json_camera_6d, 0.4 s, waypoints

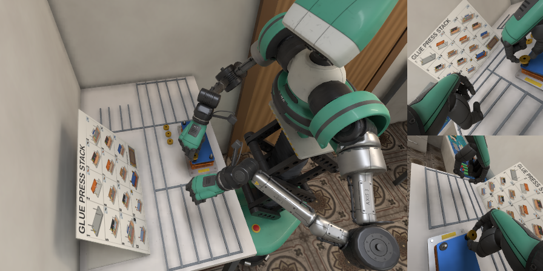R -34 72 1032, -6 62 78, -50 66 -56, 11, tips 15 28 124, 15 65 125, 7 45 65, -10 43 57, -21 41 52. L -4 190 906, -6 61 79, 100 9 1, 9, tips 18 -30 107, 18 -64 108, 7 -43 74, -10 -40 66, -21 -39 60. Base. Camera 948, 6 -62 -78
{"right": {"position": [-0.034, 0.072, 1.032], "rotation": [0.862, 0.429, -0.269, -0.502, 0.657, -0.562], "gripper": 0.011, "thumb": [0.015, 0.028, 0.124], "index": [0.015, 0.065, 0.125], "middle": [0.007, 0.045, 0.065], "ring": [-0.010, 0.043, 0.057], "little": [-0.021, 0.041, 0.052]}, "left": {"position": [-0.004, 0.190, 0.906], "rotation": [0.065, -0.786, 0.614, 0.996, 0.087, 0.005], "gripper": 0.009, "thumb": [0.018, -0.030, 0.107], "index": [0.018, -0.064, 0.108], "middle": [0.007, -0.043, 0.074], "ring": [-0.010, -0.040, 0.066], "little": [-0.021, -0.039, 0.060]}, "base": [0.000, 0.000, 0.000]}

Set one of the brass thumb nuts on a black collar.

{"right": {"position": [-0.035, 0.077, 1.038], "rotation": [0.863, 0.428, -0.269, -0.502, 0.657, -0.562], "gripper": 0.000, "thumb": [0.016, 0.035, 0.122], "index": [0.016, 0.058, 0.123], "middle": [0.007, 0.045, 0.065], "ring": [-0.010, 0.043, 0.057], "little": [-0.021, 0.041, 0.053]}, "left": {"position": [-0.004, 0.190, 0.906], "rotation": [0.065, -0.786, 0.614, 0.996, 0.087, 0.005], "gripper": 0.009, "thumb": [0.018, -0.029, 0.107], "index": [0.018, -0.064, 0.108], "middle": [0.007, -0.043, 0.074], "ring": [-0.010, -0.040, 0.066], "little": [-0.021, -0.039, 0.060]}, "base": [0.000, 0.000, 0.000]}
